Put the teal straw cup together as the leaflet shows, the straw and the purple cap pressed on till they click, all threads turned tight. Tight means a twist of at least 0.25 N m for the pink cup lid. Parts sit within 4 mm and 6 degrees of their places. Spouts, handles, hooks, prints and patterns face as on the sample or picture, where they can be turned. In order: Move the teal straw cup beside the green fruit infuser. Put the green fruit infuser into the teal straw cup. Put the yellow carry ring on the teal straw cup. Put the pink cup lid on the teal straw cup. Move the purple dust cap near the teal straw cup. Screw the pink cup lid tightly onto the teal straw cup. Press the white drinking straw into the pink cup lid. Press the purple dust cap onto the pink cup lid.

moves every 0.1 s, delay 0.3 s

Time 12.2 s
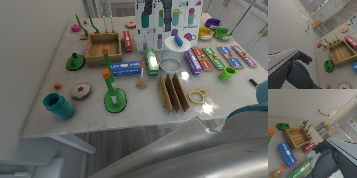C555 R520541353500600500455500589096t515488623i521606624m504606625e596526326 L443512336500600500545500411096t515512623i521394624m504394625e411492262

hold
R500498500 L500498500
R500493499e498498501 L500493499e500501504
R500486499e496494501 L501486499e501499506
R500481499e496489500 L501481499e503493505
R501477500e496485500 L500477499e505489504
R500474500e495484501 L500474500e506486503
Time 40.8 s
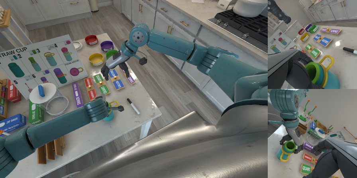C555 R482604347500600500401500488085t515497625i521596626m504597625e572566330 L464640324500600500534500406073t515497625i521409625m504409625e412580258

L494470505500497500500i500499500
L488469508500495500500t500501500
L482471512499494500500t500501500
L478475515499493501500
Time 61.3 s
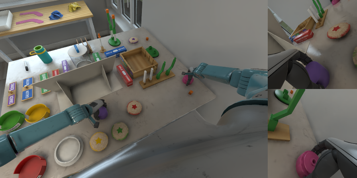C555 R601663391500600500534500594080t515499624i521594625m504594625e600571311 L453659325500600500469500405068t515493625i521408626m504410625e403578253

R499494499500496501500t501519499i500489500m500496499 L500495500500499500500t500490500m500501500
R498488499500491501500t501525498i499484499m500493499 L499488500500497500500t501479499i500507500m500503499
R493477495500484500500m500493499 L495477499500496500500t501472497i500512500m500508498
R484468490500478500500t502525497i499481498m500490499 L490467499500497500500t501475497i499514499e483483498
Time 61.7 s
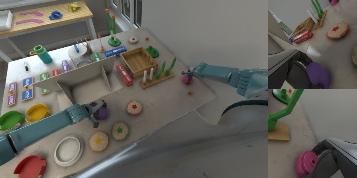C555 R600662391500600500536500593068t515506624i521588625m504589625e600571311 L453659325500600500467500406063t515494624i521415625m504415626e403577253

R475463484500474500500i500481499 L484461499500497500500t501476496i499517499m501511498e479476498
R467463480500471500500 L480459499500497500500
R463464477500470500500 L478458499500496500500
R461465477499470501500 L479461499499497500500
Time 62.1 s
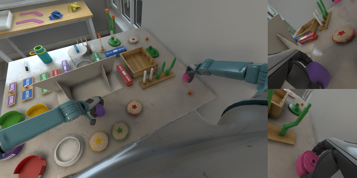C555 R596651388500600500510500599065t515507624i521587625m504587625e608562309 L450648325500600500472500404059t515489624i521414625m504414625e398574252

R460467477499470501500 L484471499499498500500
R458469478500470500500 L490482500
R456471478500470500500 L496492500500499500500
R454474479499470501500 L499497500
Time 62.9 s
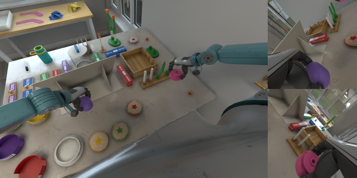C555 R562625370500600500430500572065t515507624i522587625m504587625e617539306 L440627325500600500477500403059t515489624i521415625m504415625e387561248

R448490483499470500500
R447492484499470501500e475526521
R446494484500471501500
R447496485500471500500
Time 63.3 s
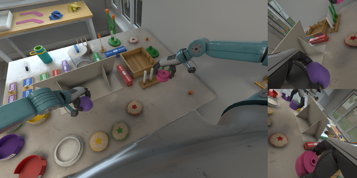C555 R540618362501600500406500534065t515507624i522587625m504587625e613545310 L440627325500600500477500403059t515489624i521415625m504415625e387561248

R447499485500471500500
R446500486500471500500
R446501486500470500500
R447501486500471500500
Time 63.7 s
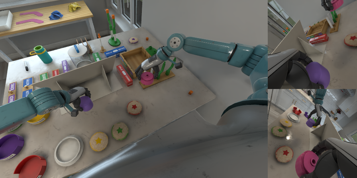C555 R517616356500600500401500490065t515507624i522587625m504587625e600557319 L440627325500600500477500403059t515489624i521415625m504415625e387560248

R448502487500472500500
R451503488500474500500
R463502490500480500500e452499508
R476501494501487501500e470496505
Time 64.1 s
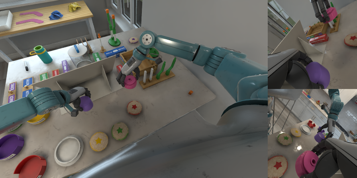C555 R494617350500600500414500448065t515507624i522587625m504587625e577565329 L440627325500600500477500403059t515489624i521415625m504415625e387560248

R489501497501494501500e486498502
hold
R501500500500500500500
hold
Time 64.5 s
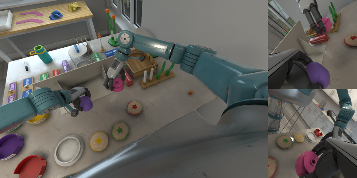C555 R480617346500600500431500428065t515507624i522587625m504587625e556566333 L440627325500600500477500403059t515489624i521415625m504415625e387560248

hold
B499503498
B496509495
B494515491
R498499498 B492520487
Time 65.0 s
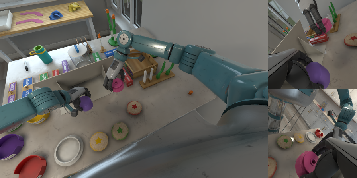C555 R479617346500600500431500427065t515507624i522587625m504587625e555566333 L440627325500600500477500403059t515489624i521415625m504415625e387560248

B489526484
B487531481
B485536478
B484541474
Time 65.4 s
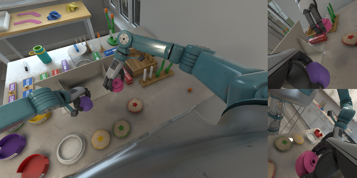C555 R479617346500600500431500427065t515507624i522587625m504587625e555566333 L440627325500600500477500403059t515489624i521415625m504415625e387560248

B482546471
B480550469
B479554467
Ri498482498m501492499 B478557465
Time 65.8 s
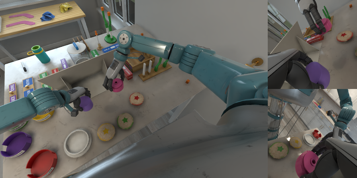C555 R479617346500600500431500427065t515507624i522587625m504587625e555566333 L440627325500600500477500403059t515489624i521415625m504415625e387560248

B477560463
B476562462
L499500500 B475564461
B475565460
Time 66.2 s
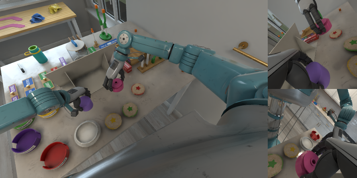C555 R479617346500600500431500427065t515507624i521587625m504587625e555566333 L440627325500600500477500403059t515489624i521415625m504415625e387560248

B475566459
B475567459
B475567459
Lt502476497m500510499 B475565459
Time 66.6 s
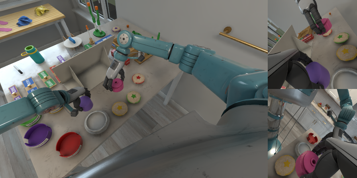C555 R479617346500600500431500427065t515507624i520587625m504587625e555566333 L440627325500600500477500403059t515489624i521415625m504415625e387560248

B475564460
B476562462
B477560463
B478557465
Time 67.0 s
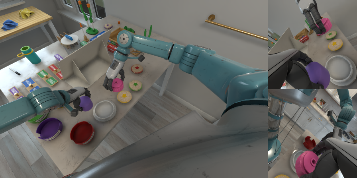C555 R479617346500600500431500427065t515507624i520587625m504587625e555566333 L440627325500600500477500403059t515489624i521415625m504415625e387560248

B479554467
B480550469
B482545472
B484541475
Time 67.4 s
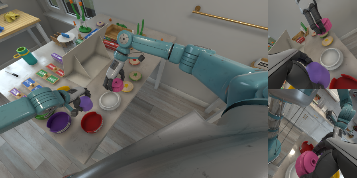C555 R479617346500600500431500427065t515507624i520587625m504587625e555566333 L440627325500600500477500403059t515489625i521415625m504415625e387560248

B485536477
B487531480
Rt500526497i500482499 B490526484
B492520488
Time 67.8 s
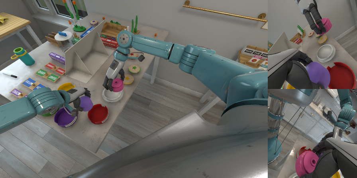C555 R479617346500600500431500427065t515507624i520587625m504587625e555566333 L440627325500600500477500403059t515489625i521415625m504415625e387560248

B494514491
B496509494
B498505496
B499509490
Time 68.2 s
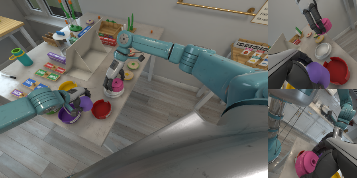C555 R479617346500600500431500427065t514507624i521587625m504587625e555566333 L440627325500600500477500403059t515489625i521415625m504415625e387560248

B499522476
Rt503526498 B498538460
B497550448
B497556442
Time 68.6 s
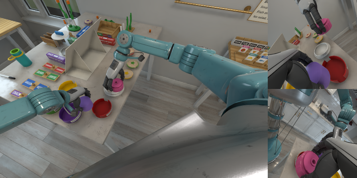C555 R479617346500600500431500427065t514507624i521587625m504587625e555566333 L440627325500600500477500403059t515489625i521415625m504415625e387560248

B498556441
B498552445
B498543454
B498530467
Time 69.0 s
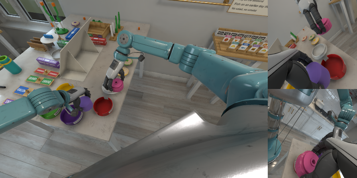C555 R479617346500600500431500427065t515507625i521587625m504587625e555566333 L440627325500600500477500403059t515489625i521415625m504415625e387560249

B499515483
B500504496
B501502500
B502506499
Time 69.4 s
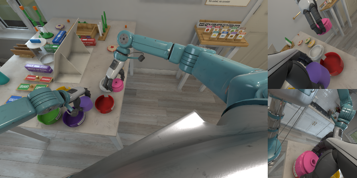C555 R480617346500600500431500427065t515507625i521587625m504587625e556566333 L440627325500600500477500403059t515489625i521415625m504415625e388560249

B503511497
B503516495
B504520494
B504523493
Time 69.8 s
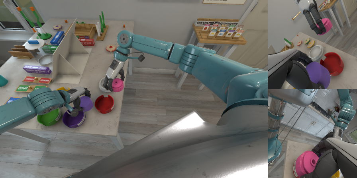C555 R479617346500600500431500427065t515507625i521587625m504587625e554566332 L440627324500600500477500403059t515489625i521415625m504415625e386560248

B505526491
B506530490
B507533490
B508536489
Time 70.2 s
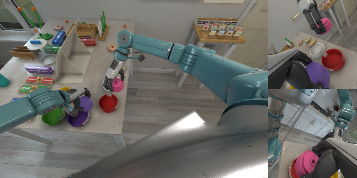C555 R479617346500600500431500427065t515507625i521587625m504587625e555566333 L440627325500600500477500403059t515489625i521415625m504415625e387560248

B508539488
Lt501475496 B509542486
B510545485
B510549485
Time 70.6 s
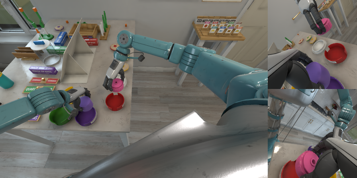C555 R479617346500600500431500427065t515507625i521587625m504587625e555566333 L440627325500600500477500403059t515489625i521415625m504415625e387560248

B511551484
B512553483
B512556483
B512559482
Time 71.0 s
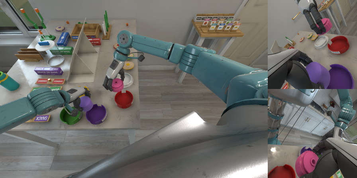C555 R479617346500600500431500427065t515507625i521587625m504587625e555566333 L440627325500600500477500403059t515489625i521415625m504415625e387560248

B513561481
B514562480
B514564480
B514566479
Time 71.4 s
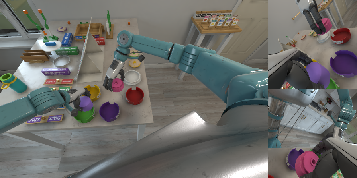C555 R479617346500600500431500427065t515507625i521587625m504587625e555566333 L440627325500600500477500403059t515489625i521415625m504415625e387560248

B515567478
B515568478
B515570478
B516571478
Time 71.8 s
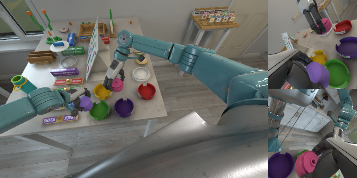C555 R479617346500600500431500427065t515507625i521587625m504587625e555566333 L440627325500600500477500403059t515489625i521415625m504415625e387560248

B516572478
B516572477
B516572477
B516572477
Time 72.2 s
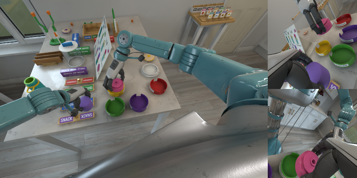C555 R479617346500600500431500427065t515507625i521587625m504587625e555566333 L440627325500600500477500403059t515489625i521415625m504415625e387560248

B516573477
B516573477
B516572478
B515571478
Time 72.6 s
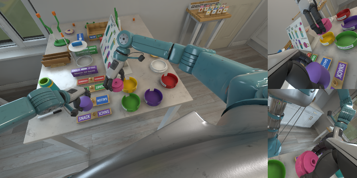C555 R479617346500600500431500427065t515507625i521587625m504587625e555566333 L440627325500600500477500403059t515489625i521415625m504415625e387560248

B515570478
B515569478
B515568478
B515567479
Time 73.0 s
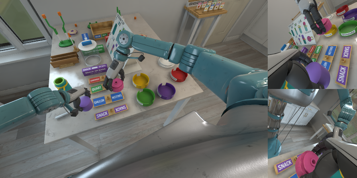C555 R479617346500600500431500427065t515507625i521587625m504587625e555566333 L440627325500600500477500403059t515489625i521415625m504415625e387560248

Lt500475496 B515566479
B514564480
B513562480
B513560481
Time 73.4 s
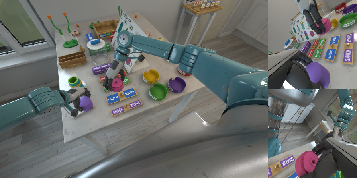C555 R479617346500600500431500427065t515507625i521587625m504587625e555566333 L440627325500600500477500403059t515489625i521415625m504415625e387560248

B513557482
B512555483
B511553483
B511550484
